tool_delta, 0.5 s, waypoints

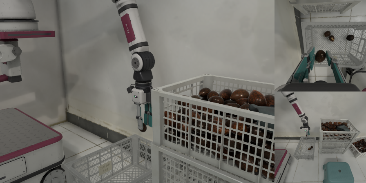R 26 375 898, 3 100 2, -71 3 -70, 35. Camera 658, 0 26 96, 100 1 0

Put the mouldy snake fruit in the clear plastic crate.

R483506669496499505496
